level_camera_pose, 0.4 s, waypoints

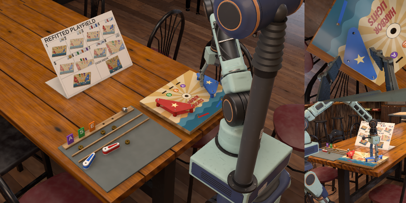R 282 1083 1551, -4 100 4, -98 -3 -17, 87. Base. Camera 1154, 0 61 79, 100 0 0
R570771638496600504402497483087 B500500500

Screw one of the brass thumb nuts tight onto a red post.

R569764636496600504402497482087
